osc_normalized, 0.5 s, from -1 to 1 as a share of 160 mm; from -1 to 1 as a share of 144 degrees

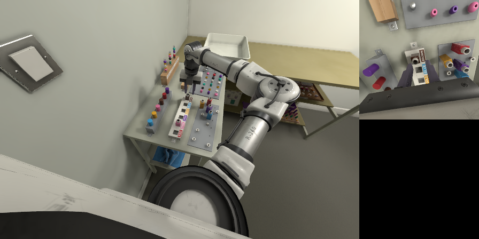R 792 113 89, 0 0 -100, 3 -100 0, 33. Camera 242 20 544, 59 16 -79, 27 -96 0

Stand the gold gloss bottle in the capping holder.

[-0.136, -0.452, 0.026, 0.001, -0.002, 0.062, 0.41]
